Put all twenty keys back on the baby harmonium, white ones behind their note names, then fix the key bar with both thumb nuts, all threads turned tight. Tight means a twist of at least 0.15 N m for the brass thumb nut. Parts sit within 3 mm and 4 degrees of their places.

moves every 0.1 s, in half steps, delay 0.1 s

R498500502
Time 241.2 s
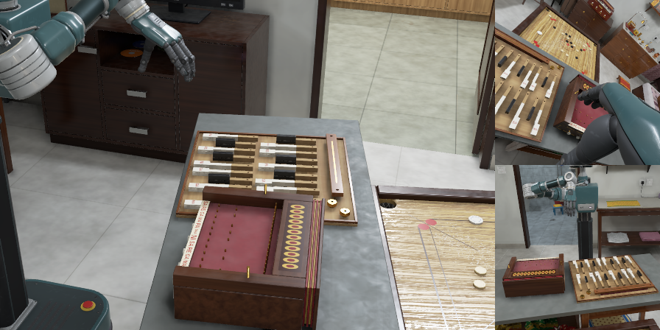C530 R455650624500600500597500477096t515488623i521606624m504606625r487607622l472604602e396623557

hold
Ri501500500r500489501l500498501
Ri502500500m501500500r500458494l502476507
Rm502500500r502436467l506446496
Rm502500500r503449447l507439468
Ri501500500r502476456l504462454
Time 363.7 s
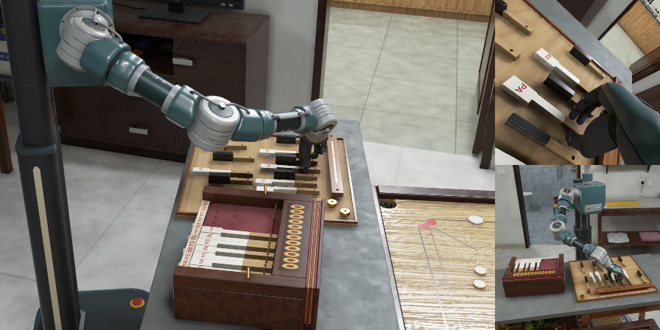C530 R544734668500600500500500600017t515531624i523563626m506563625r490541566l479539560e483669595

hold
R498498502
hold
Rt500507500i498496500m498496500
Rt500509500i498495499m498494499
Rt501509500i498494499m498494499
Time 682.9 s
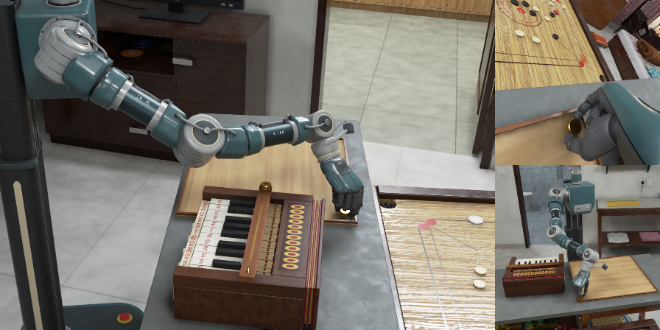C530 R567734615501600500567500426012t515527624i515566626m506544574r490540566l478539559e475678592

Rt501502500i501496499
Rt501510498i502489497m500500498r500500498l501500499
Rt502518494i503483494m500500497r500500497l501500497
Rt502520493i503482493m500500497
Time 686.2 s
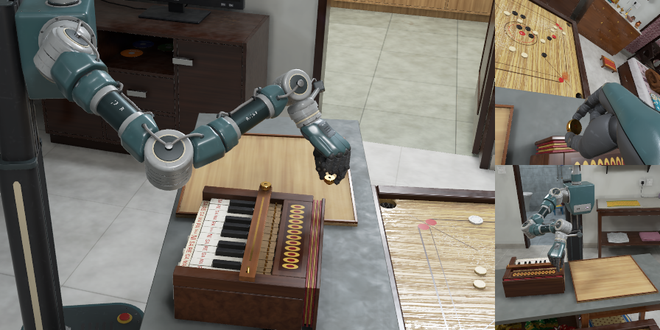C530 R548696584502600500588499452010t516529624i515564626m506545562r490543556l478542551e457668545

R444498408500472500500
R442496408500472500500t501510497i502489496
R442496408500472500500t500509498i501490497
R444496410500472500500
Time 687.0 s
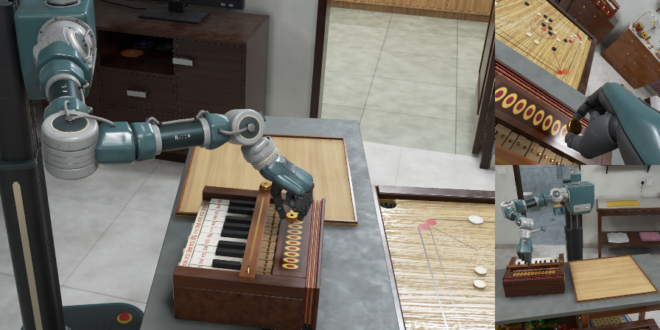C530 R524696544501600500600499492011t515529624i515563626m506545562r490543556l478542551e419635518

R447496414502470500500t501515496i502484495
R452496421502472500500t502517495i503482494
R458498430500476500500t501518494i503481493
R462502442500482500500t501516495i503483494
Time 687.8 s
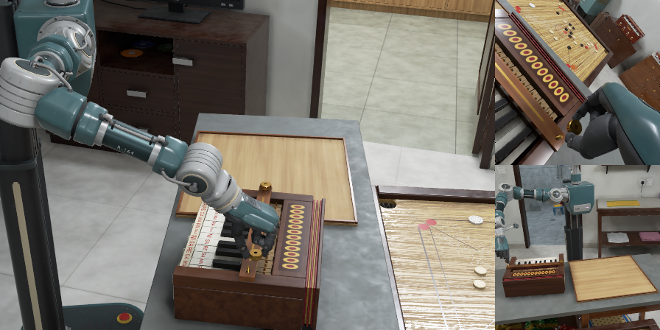C530 R508698515502600501598498521010t515529624i516563626m506545562r490543556l478542551e408619518

hold
hold
hold
hold
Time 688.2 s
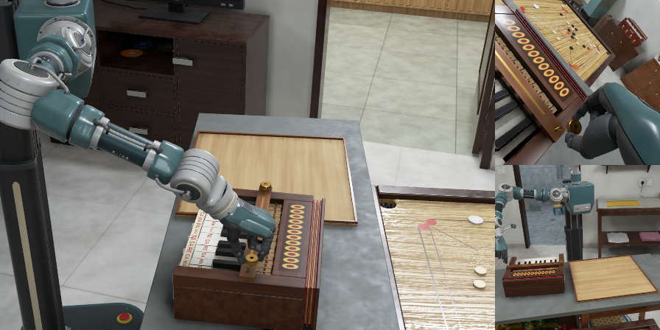C530 R507698514502600501597498523010t515529624i516563626m506545562r490543556l478542551e408619518

hold
R495498507
R492500512
R492500512
R492500512
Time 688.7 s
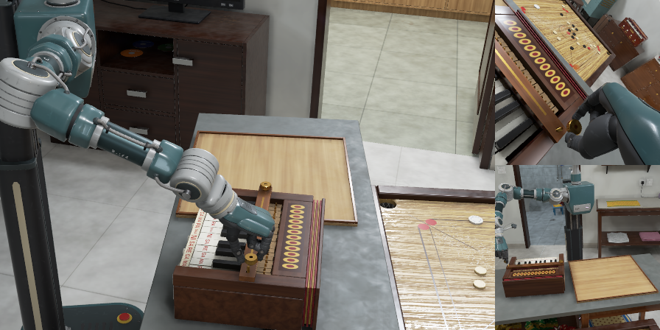C530 R506698516502600501597498523010t515529624i516563626m506545562r490543556l478542551e407619518

R492502512
R490502512
R493502509
R497506505
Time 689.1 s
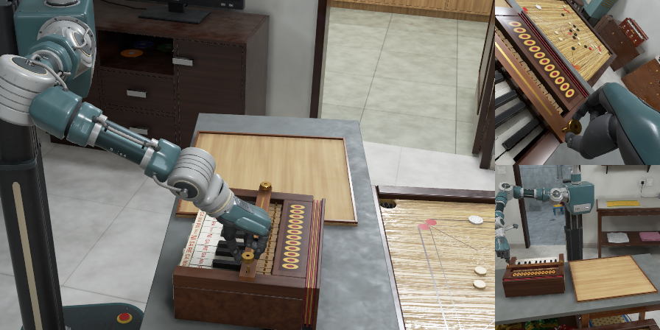C530 R505699517502600501597498523010t515529624i516563626m506545562r490543556l478542551e406617519

R499510504
R500508502
R500506500
R500506502
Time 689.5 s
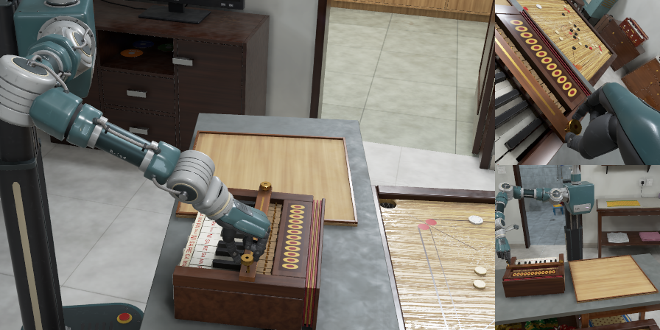C530 R505701517502600501597498523010t515529624i516563626m506545562r490543556l478542551e407619518

R498508502
R498510502t502509498i500491497
R498498502t502510497i500490497
R498496502t502511497
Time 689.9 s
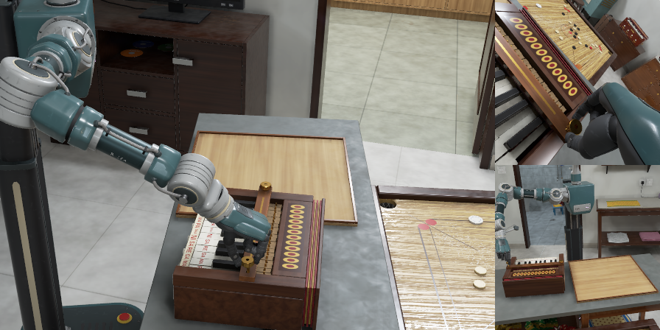C530 R505702518502600501597498523010t516529624i516563625m506545562r490543556l478542551e408619518

hold
hold
Ri502489497
hold
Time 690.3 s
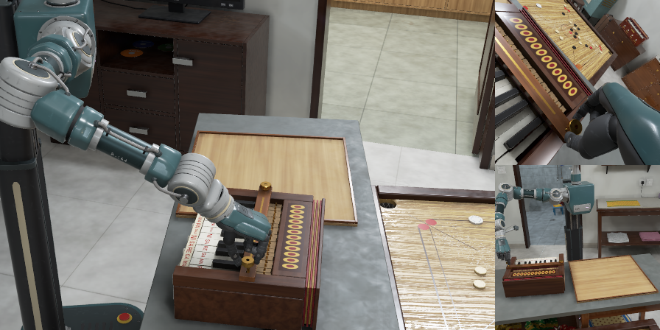C530 R505702517502600501597498523010t516529624i515563626m506545562r490543556l478542551e407619518

Rt500509498i501491498
R499500504498502500500
R501502504
R500502502
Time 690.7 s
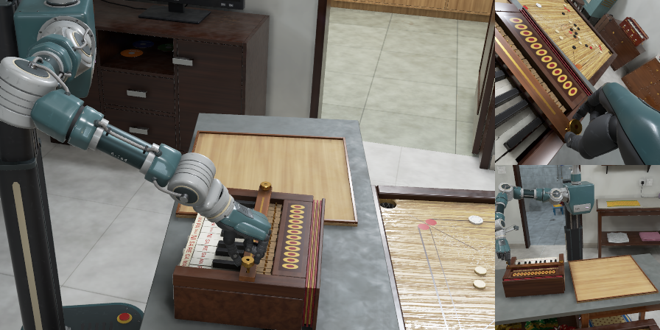C530 R505702518501600501598499522010t516529624i515563626m506545562r490543556l478542551e408619518

R498502500t500510498i501490497
R496502501t501512497i502488496
R494502501t500514496i502486495
R494502503t501516495i503484495
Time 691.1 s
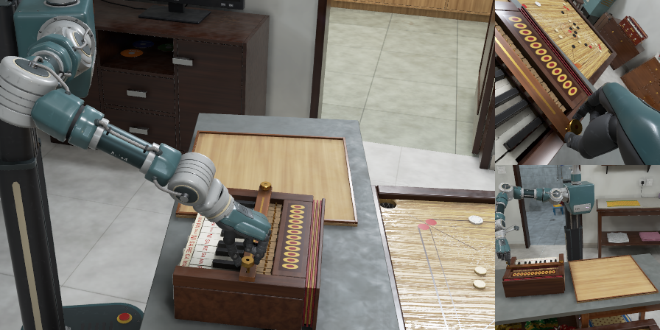C530 R505702517502600501598498522010t516529624i515563626m506545562r490543556l478542551e408619518

R495502505t501518494i503483494
R497500507t501519494i503481493
hold
R501500504t502518494
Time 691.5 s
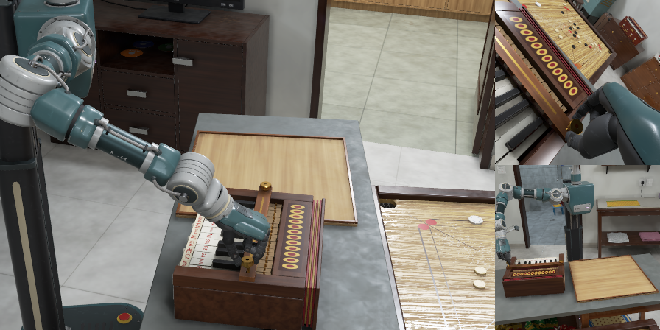C530 R505702518502600501598498522008t515530624i515563625m506545562r490543556l478542551e407618518

Rt501512497i502486496
R502500502t501507498i501492498
R502500500t501510497i502490497
R498500500t501512497i502487496
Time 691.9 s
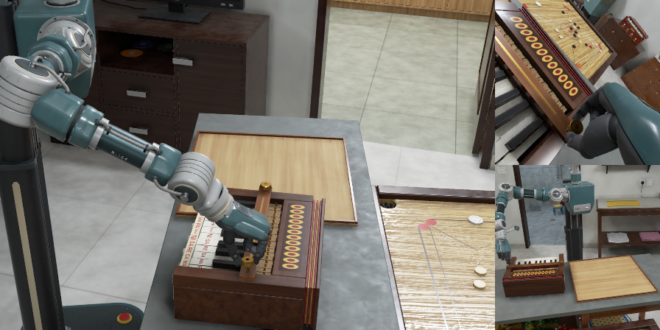C530 R505702518501600501598499522010t515529624i515563626m506545562r490543556l478542551e408619518

R496500503t501508498i502491497
hold
R496500503i501491498
R496500503
